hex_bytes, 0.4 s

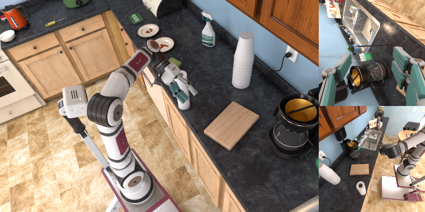R -6 805 704, 57 60 -57, -54 79 29, 70. Camera 1282, -12 77 63, 99 16 0

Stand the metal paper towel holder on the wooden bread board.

7797CCAA8A2C8DA5466A4
